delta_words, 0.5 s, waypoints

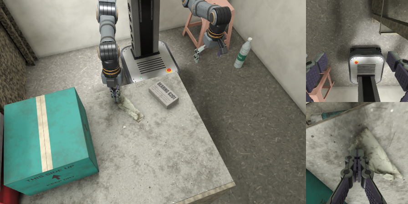R -152 786 535, 0 98 -17, 100 0 -2, 0. L 261 762 738, 0 100 0, -95 0 -32, 106. Camera 1590, 1 84 55, 100 -1 0

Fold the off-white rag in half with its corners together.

R left 2 up 17 tipaway 0 open 34 L right 0 tipaway 0
